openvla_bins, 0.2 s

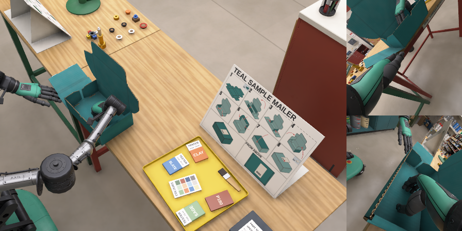R -292 30 1510, -1 62 79, -68 -58 45, 47, tips 15 16 124, 21 78 125, 4 78 125, -12 78 121, -27 80 109. L -583 -39 1609, 13 60 79, -98 19 2, 29, tips 55 -104 74, 27 -143 97, 6 -151 104, -17 -145 98, -40 -121 88. Base. Camera 2048, 0 -61 -79

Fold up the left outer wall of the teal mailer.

128 128 128 128 128 128 125 128 128 128 128 127 128 128 128 128 128 128 128 128 128 128 132 120 120 128 132 134 81 128 128 128 128 128 128 128 127 127 128 128 128 128 128 128 128 128 128
